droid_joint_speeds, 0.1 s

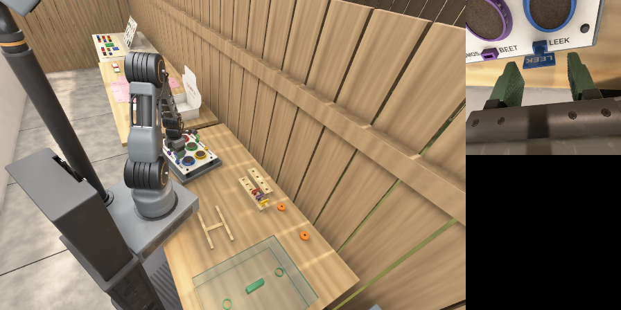R joints -34 23 133 0 24 46, 331 184 937, 0 0 -100, -21 -98 0, 58. Torso joints 577. Base. Camera -200 -493 1691, 62 40 -67, 59 -80 6

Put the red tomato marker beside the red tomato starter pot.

[0.62, -0.27, 0.18, 0.00, 0.08, -1.30, 0.39, -0.001, 0.000, 0.000, 0.00]
